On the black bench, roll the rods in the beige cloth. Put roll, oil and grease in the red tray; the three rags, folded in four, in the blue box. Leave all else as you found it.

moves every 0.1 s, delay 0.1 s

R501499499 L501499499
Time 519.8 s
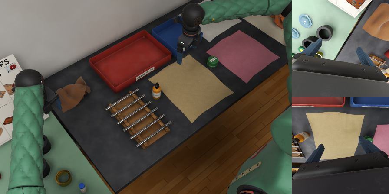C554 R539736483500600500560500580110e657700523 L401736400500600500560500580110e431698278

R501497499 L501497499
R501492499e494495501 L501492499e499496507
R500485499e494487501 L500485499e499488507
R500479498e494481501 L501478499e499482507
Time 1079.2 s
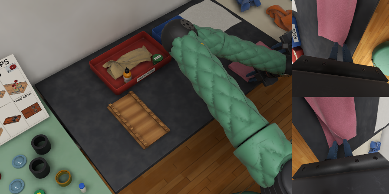C554 R653762517464582545449443564020e790680467 L613762473466584542553554435016e520661429

R503497494 L501495496
R505497493e503503494 L501494495
R506495491500500499500 L501493494
R506494491499500499500 L500492494499500499500
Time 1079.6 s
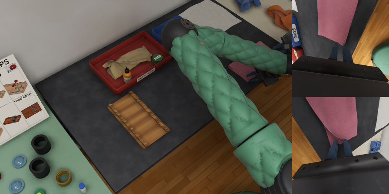C554 R654761515464582545448443564020e792681464 L613761472466584542553554435016e520660429

R506493492498500498500 L498490494498500498500
R504491494497500498500 L497489495498500498500
R502491495496500497500 L497489495497500498500
R502491496496500497500 L496489495497500497500
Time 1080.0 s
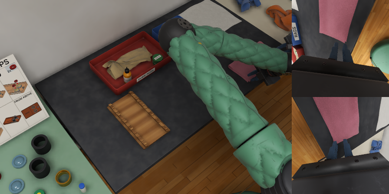C554 R657758513466585542447447566020e794681462 L613757470468586540554551433016e516658426

R502490497497500497500 L496489496497500497500
R502490497497500497500 L495489495497500497500
R501491497496500497500 L496490496497500498500
R501493498497500497500 L497492497497500498500e494497496
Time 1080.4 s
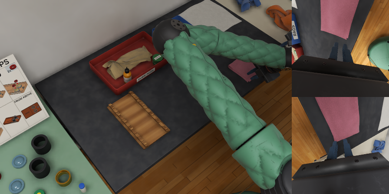C554 R658755512470588538445452568020e794680462 L611753468471589536556546431016e512657423

R501495498498500498500 L497494498
R501496498 L498495498499500499500
L499497498
hold
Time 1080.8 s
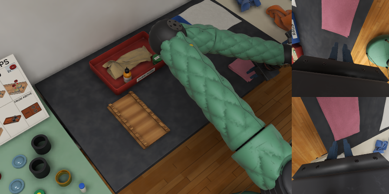C554 R658754511472590534444456570020e793680463 L610751468473590533557543430016e510655422

R500498499
hold
R500498499500500500524 L500499498500500500520
R499498499499502500500 L497497498
R499498500498504499500 L493495497499500499500
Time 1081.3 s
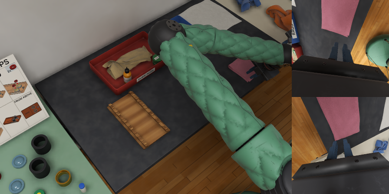C554 R658753512473590534444456570020e793680463 L609751467474591533557542429023e510655421

R498497502496506499500 L487493495497500497500
R497496503494509499500 L481491494495500496500
R496495504493512499500 L476488493494500496500
R496494504492513499500 L474487492494500495500
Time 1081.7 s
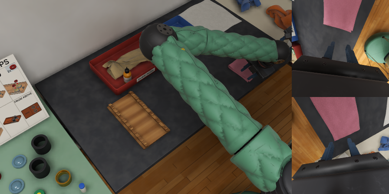C554 R657753513477593530452462579044e791680466 L603748466477593528559536427036e503655416

R497494505491514499500 L473487492494500495500
R496495505491514498500 L473487492494500495500e473499474
R496495505491514498500 L472486492493500495500e475500474
R496494505492514499500 L472487492493500495500e476501474
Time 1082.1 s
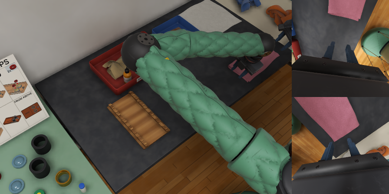C554 R656751516485596522469475592044e786680473 L591743463485597519561524424036e490654404

R496495505492515499500 L472488491494500495500e478501474
R496497504493515499500 L471489490495500496500
R496499503495515499500 L471491490496500497500
R496500502496515500500 L470493490497500497500
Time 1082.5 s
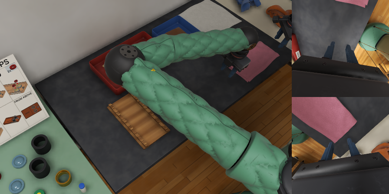C554 R654750518490599513491486599044e781679479 L578738460492599510562513423036e479653392

R496501502496516500500 L470494489497500498500
R497501503496516499500 L469494488497500498500
R496500502496516499500 L470494489497500498500e484503474
R495500502496516500500 L469495489497499498500e485503474
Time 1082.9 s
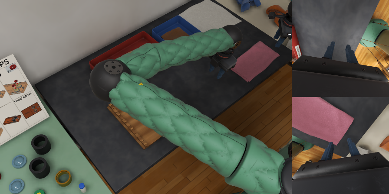C554 R652751520493599509515492599044e777679482 L565736455496600506562507422036e470655378

R496501503496516500500 L469494489497499498500e486502474
R497501502496516500500 L469494488497500498500e487503474
R496501501497516500500 L470495487498500498500e488505474
R496503501497516499500 L470496486499500499500e489505474
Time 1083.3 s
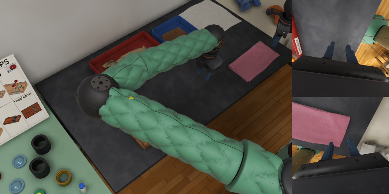C554 R650752521495600504539498592044e774679485 L551734451499600501563502422036e464655365

R496506501497516499500 L468496483e490503472
R497507500497516500500 L468496482e490503470
R497507500497516500500 L468497481e490503468
R497507500498516500500 L469497481
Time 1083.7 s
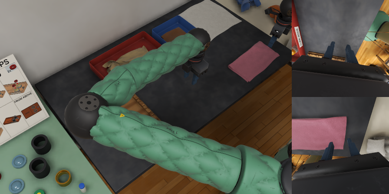C554 R649755522496600500561502579044e771679488 L537733444500600501563501422036e458655350

R497507499498514500500 L472497483
R498505500498512499500 L476498486
R499503500498509499500e492498508 L483498490499500500500
R499501499499505500500 L490498493
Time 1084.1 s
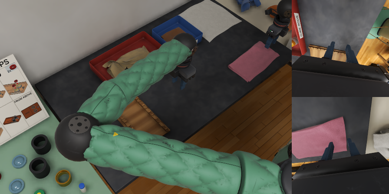C554 R647759523497600498576504565044e769680490 L526732438500600501563501422036e454657336

L496499496
R500499499500501500500
R500499499
hold
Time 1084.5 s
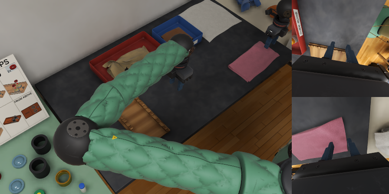C554 R647759523497600497578505562044e769679490 L524732437500600500563500422036e454657333

R500498498500499500504
R500499498
R500501499501500500500
R500504499
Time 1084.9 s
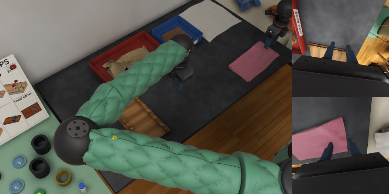C554 R647760523497600497578504563048e769679490 L524732437500600500563500422036e454657333

R500506498
R500508498
R500508499
R500506499
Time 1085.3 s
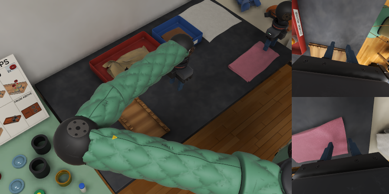C554 R647763523497600497578504563048e768680491 L524732437500600500563500422036e454657333

R500504499
R499503499
R499503499
R500502499
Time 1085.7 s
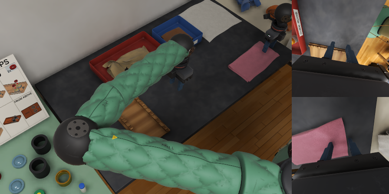C554 R647766523497600497578504563048e768680491 L524732437500600500563500422036e454657333

R500502499
hold
R500500499
hold
hold
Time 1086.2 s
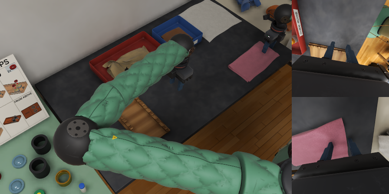C554 R647767523497600498578504563048e767681491 L524732437500600500563500422036e454657333

R499501498499500500497
R499501497499500501500
R498501497
R497500496499500501497
R496500495
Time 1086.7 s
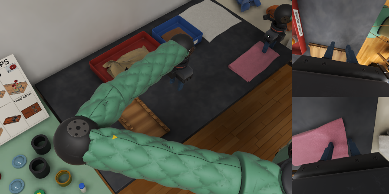C554 R647767523497600498578504563046e767681491 L524732437500600500563500422036e454657334

R496500495499500502497
R497501496
R497501496498500502497
R497501496
